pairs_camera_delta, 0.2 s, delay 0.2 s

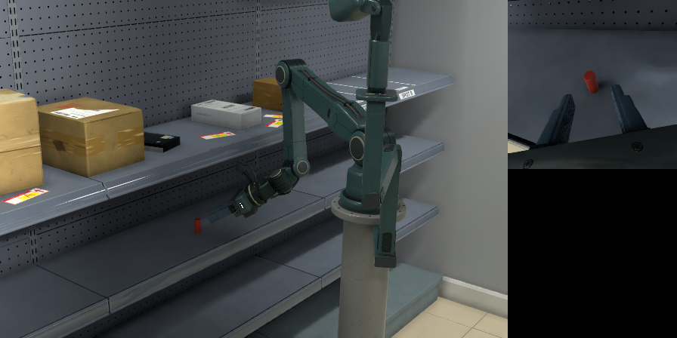R -107 128 2028, -83 43 36, 25 -29 92, 46. Camera 795, 1 -95 -30

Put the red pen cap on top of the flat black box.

position x=-19 y=+13 z=+8 rotation rx=+1.7 ry=-2.1 rz=+5.4
